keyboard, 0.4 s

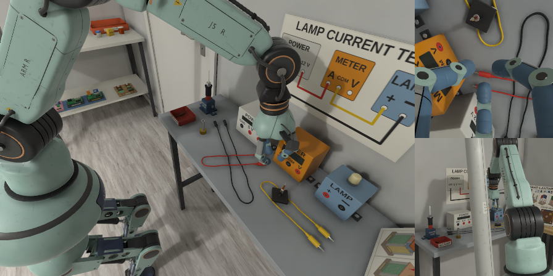R 177 395 361, 19 98 -4, -92 20 34, 23, tips 0 -20 146, 16 9 146, -17 10 146. Base. Camera 1317, 1 68 73, 100 -1 0

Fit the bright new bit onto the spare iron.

> d33 f24 s41 i2 e4 j10 x1
